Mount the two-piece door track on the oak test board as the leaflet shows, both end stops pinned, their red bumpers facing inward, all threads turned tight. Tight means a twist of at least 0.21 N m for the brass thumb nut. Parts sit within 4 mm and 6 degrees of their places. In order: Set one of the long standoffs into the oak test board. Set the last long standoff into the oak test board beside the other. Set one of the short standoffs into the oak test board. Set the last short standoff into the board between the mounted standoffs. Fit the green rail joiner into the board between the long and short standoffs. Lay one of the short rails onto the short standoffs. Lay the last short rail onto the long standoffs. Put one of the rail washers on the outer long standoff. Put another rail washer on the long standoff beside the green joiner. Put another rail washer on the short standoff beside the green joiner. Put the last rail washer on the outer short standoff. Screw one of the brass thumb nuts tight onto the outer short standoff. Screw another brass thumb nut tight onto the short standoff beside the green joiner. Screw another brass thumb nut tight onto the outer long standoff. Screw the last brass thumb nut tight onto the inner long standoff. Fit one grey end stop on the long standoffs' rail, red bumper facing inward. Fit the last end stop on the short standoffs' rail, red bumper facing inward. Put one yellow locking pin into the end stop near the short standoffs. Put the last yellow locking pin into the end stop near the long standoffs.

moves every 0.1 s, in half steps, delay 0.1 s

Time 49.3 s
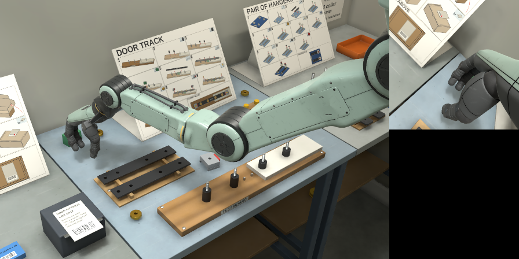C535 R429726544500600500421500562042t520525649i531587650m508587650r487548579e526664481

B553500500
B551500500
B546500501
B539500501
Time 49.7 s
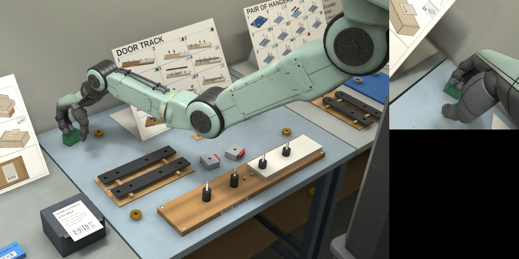C535 R418727564500600500421500562042t520525649i531587650m508587650r487548579e515664500

B528500500
B515500500
hold
hold
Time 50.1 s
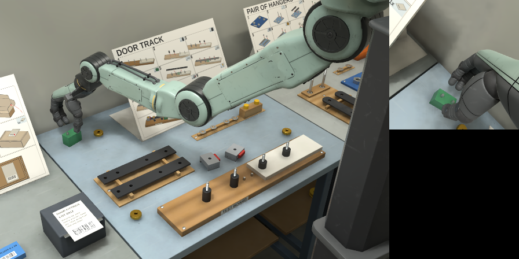C535 R414727571500600499421501562042t520525649i531587650m508587650r487548579e511664507

hold
hold
hold
hold
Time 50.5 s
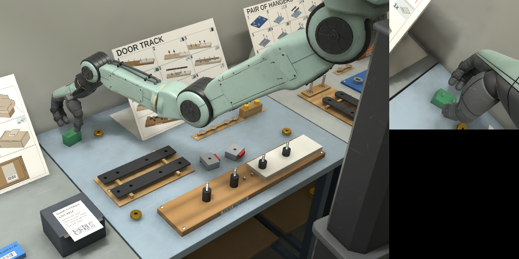C535 R414727571500600500421500562042t520525649i531587650m508587650r487548579e512664507

hold
hold
R502514502
R501530506500498500500
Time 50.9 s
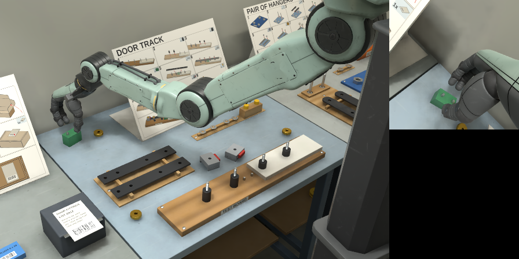C535 R414727571500600500421500562042t520525649i531587650m508587650r487548579e511664507

R499542506
R500542502
R500532500
R500520500
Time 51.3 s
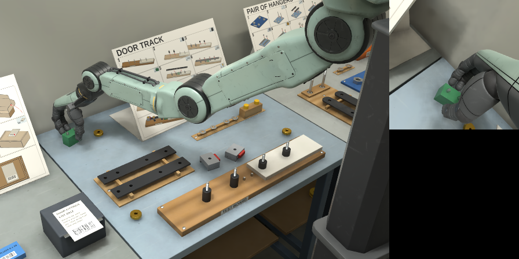C535 R414736572500600500421501561042t520525649i531587650m508587650r487548579e510662509

R500510500
hold
hold
hold
Rt500504500i500497500m500496500
